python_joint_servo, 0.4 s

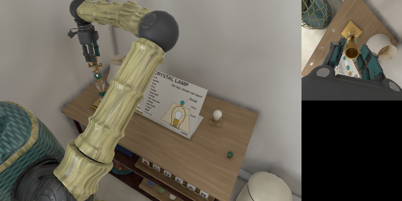R joints 125 8 75 95 124 79 -35, 625 205 358, 0 0 -100, 91 41 0, 44. Torso joints 561. Base. Camera 30 -544 943, 58 40 -71, 54 -84 -3
arm.servo_j([2.176, 0.136, 1.308, 1.651, 2.163, 1.383, -0.617])
arm.gripper.move(0.044)
torso.move(0.561)
base.move(0.000, 0.000, 0.000)

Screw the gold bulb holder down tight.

arm.servo_j([2.069, 0.157, 1.431, 1.647, 2.060, 1.486, -1.411])
